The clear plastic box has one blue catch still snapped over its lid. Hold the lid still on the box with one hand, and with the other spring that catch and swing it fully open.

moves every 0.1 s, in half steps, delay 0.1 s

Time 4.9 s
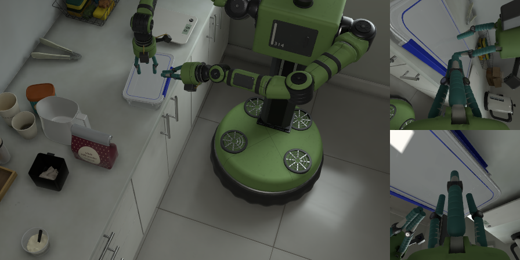C557 R457851558500600500412500547054e478781623 L475846546414540531462409514002e586808500

L492524499
L494528498
L498522498
L508514497
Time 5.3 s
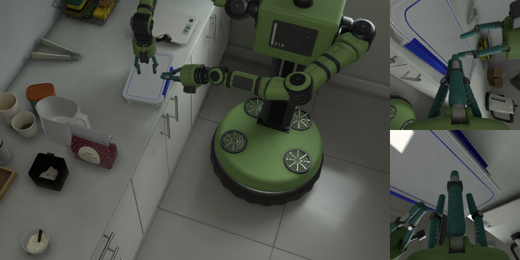C557 R457851558500600500412500547054e478781623 L474849546414540531462408514002e586810500

L518508495
L525510492
L531514491
L527522492
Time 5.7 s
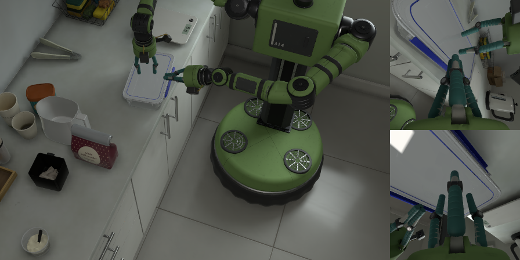C557 R457851558500600500412500547054e478781623 L478849545414540531463408514002e589814497

L525530492
L521530492
L522532494
L514534497
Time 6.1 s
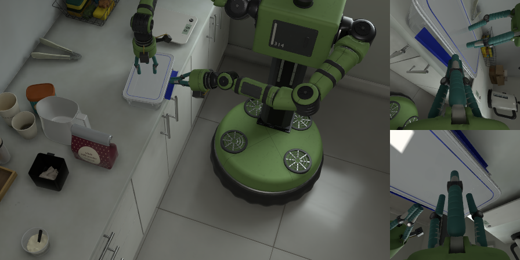C557 R457851558500600500412500547054e478781623 L483854544414540531462408514002e594819495

L504536498
L492538501
L486534501
L484526503
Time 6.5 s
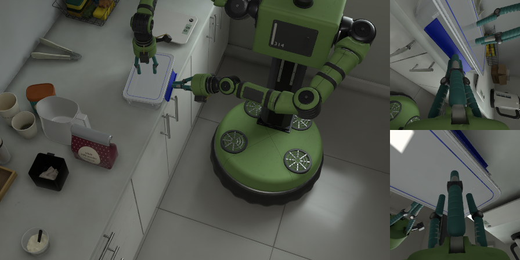C557 R457851558500600500412500547054e478781623 L483861544414540531463408514002e594823496

L486516501
hold
L492506501
hold
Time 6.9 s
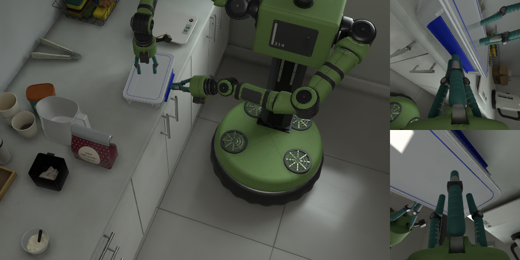C557 R457851558500600500412500547054e478781623 L483862544414540531462408514002e593824497

hold
L510500495
L529494490
L553482482
R498514500 L569474479
